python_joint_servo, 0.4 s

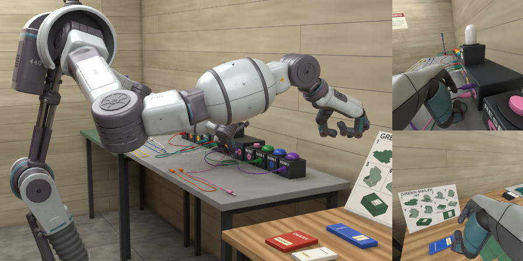R joints -5 66 36 93 70 -61 38, 582 -755 301, 31 36 -88, 76 -65 0, 10, tips 24 37 133, 26 80 135, 9 54 92. L joints 73 23 -85 72 16 -103 153, 822 220 33, 46 22 -86, 7 -97 -21, 10, tips 24 -37 133, 26 -80 135, 9 -54 92. Torso joints 539. Base. Camera -357 -1733 553, 45 88 -17, 89 -46 -1
right.servo_j([-0.084, 1.155, 0.631, 1.625, 1.221, -1.066, 0.671])
right.gripper.move(0.010)
right.move_thumb(0.024, 0.037, 0.133)
right.move_index(0.026, 0.080, 0.135)
right.move_middle(0.009, 0.054, 0.092)
left.servo_j([1.266, 0.402, -1.475, 1.256, 0.276, -1.804, 2.664])
left.gripper.move(0.010)
left.move_thumb(0.024, -0.037, 0.133)
left.move_index(0.026, -0.080, 0.135)
left.move_middle(0.009, -0.054, 0.092)
torso.move(0.539)
base.move(0.000, 0.000, 0.000)

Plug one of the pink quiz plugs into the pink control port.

right.move_thumb(0.024, 0.036, 0.133)
right.move_index(0.025, 0.080, 0.135)
left.servo_j([1.265, 0.403, -1.474, 1.256, 0.277, -1.805, 2.663])
left.gripper.move(0.004)
left.move_thumb(0.024, -0.041, 0.133)
left.move_index(0.027, -0.075, 0.135)
